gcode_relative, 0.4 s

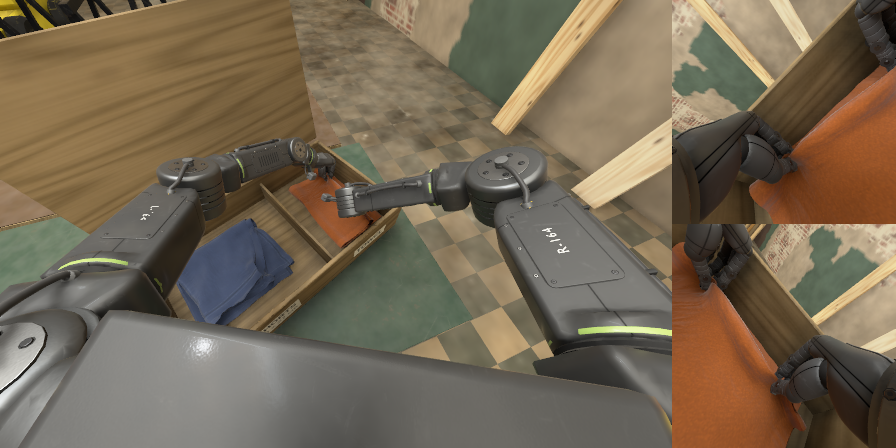R 560 -11 50, 10 -4 -99, 92 -38 11, 0, tips 13 31 105, 18 44 106, 2 43 107, -11 39 102, -23 40 91. L 676 114 51, 7 -8 -99, -71 69 -10, 0, tips 13 -29 104, 19 -43 106, 3 -41 106, -11 -39 103, -24 -40 91. Base. Head 8 58. Camera 124 11 637, 52 7 -85, 14 -99 0

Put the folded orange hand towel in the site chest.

T1 G91 G1 X-0.4 Y-0.1 Z3.5
T2 G91 G1 X-0.3 Y-0.1 Z2.9 A0.0 B0.0 C0.0 S0.0
